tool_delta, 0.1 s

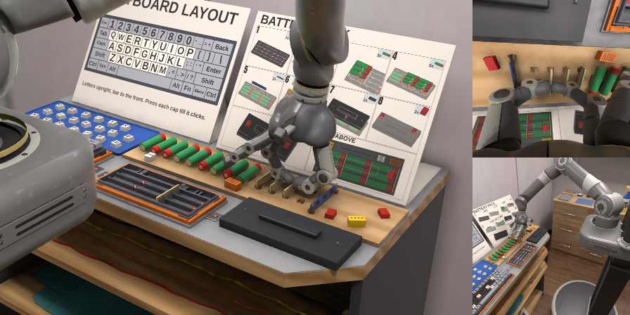R 113 565 1061, -10 99 7, -82 -12 56, 0, tips 0 -12 158, 30 124 158, 0 9 160, -30 124 158. Base. Camera 589, 1 43 90, 100 -2 0

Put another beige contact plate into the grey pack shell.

R500500500t500503498i500492506m500496497r500492506 B500500500
